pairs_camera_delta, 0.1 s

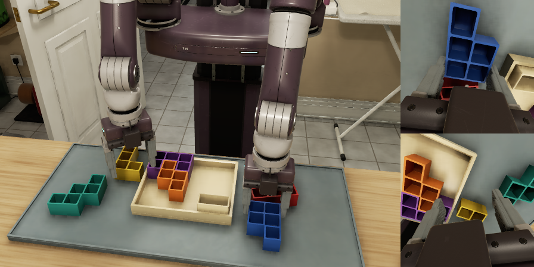R -150 69 863, 1 82 57, -91 24 -33, 78. L 136 156 826, 1 82 57, -99 -8 13, 66. Base. Camera 650, -1 -82 -57

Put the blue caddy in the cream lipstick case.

R: position x=-46 y=+4 z=-9 rotation rx=-0.1 ry=-18.6 rz=-12.3 | L: position x=+0 y=-16 z=-12 grip=-10 | base forward=+0 left=+0 turn_left=+0.0
